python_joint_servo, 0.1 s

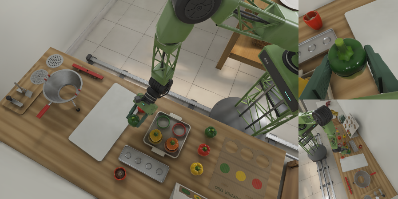R joints 5 59 119 140 54 1, 901 49 96, 69 46 -56, 56 -83 1, 57. Torso joints 870. Base. Camera 908 403 1055, -11 -43 -90, -97 24 1
arm.servo_j([0.092, 1.025, 2.079, 2.444, 0.951, 0.020])
arm.gripper.move(0.057)
torso.move(0.870)
base.move(0.000, 0.000, 0.000)

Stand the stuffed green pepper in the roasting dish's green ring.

arm.servo_j([0.092, 1.022, 2.211, 2.487, 1.050, -0.071])
arm.gripper.move(0.054)
